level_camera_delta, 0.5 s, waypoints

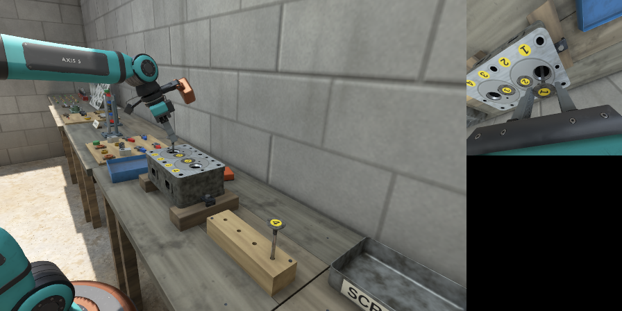R -199 240 818, 35 93 13, -37 1 93, 42. Camera 1233, 1 35 94, 100 -3 0

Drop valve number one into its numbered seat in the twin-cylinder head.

R499535499500500500519
